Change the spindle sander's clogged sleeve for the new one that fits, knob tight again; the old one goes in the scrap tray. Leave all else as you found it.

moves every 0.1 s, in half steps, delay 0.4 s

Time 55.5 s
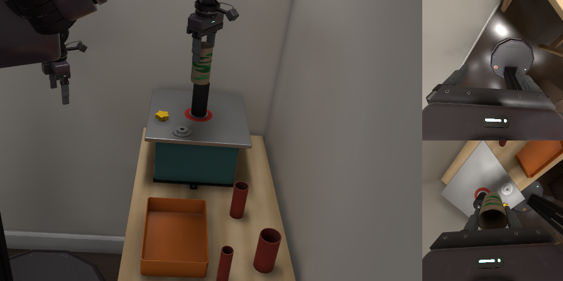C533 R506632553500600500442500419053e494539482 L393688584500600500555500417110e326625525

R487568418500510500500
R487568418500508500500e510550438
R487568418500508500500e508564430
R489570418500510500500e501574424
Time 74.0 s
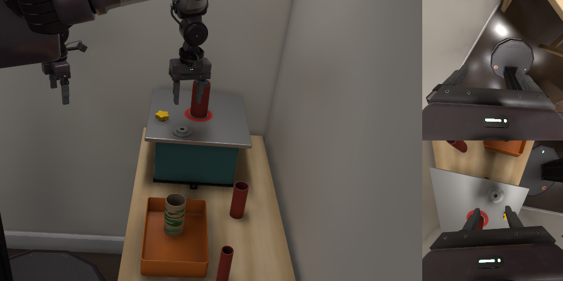C533 R498666542500600500406500465057e500555480 L394688584500600500555500417110e326625525

R498516498
R500504500
hold
hold
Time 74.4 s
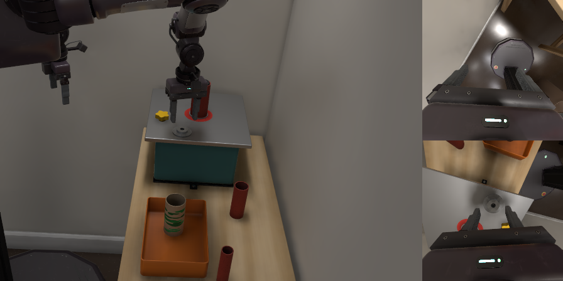C533 R497676540500600500408500462057e501561482 L394688584500600500555500416110e326625525

hold
hold
R498498500
hold
R498498500
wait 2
R496516500e502518500
R494530498500500500490e504538498
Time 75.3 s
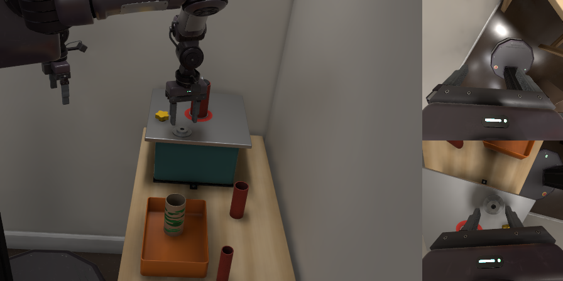C533 R497677541500600500408500462057e500561482 L394688584500600500555500417110e326625525

R494532498
R498524498
R498514498
hold
hold
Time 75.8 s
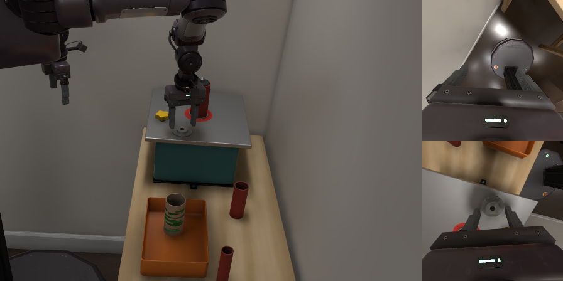C533 R496681541500600500407500462057e501565482 L394688584500600500555500417110e326625525

hold
hold
hold
R498498498500500500479
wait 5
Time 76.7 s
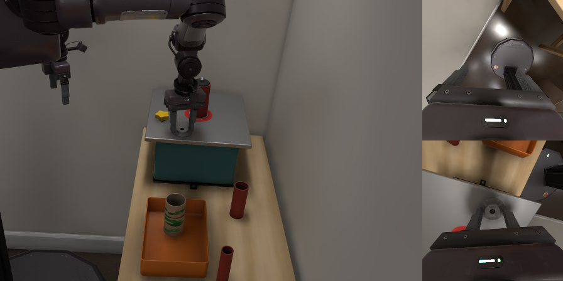C533 R497684541500600500408500462047e501568482 L394688584500600500555500417110e326625525

hold
R500500500500500500492
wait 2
R498500498
hold
R498488498
